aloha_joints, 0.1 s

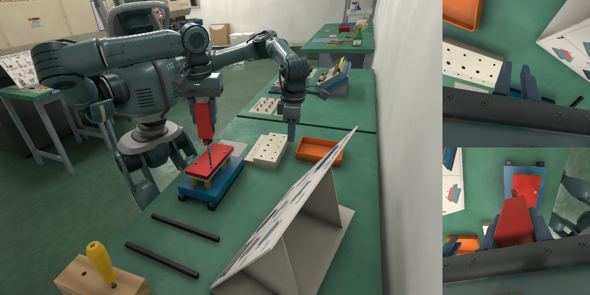R joints 121 18 -100 87 -59 92 -61, 438 -37 275, -2 1 -100, -79 -61 0, 42. L joints 108 31 -110 73 -72 85 69, 560 200 163, 1 0 -100, 51 -86 0, 16. Torso joints 353. Base. Camera 963 -400 565, -67 53 -52, 65 75 -9
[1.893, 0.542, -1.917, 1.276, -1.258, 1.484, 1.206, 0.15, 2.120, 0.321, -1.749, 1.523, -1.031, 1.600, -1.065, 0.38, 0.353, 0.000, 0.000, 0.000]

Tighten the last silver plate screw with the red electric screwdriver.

[1.892, 0.540, -1.917, 1.271, -1.257, 1.485, 1.203, 0.15, 2.114, 0.319, -1.757, 1.527, -1.038, 1.591, -1.049, 0.28, 0.353, 0.000, 0.000, 0.000]
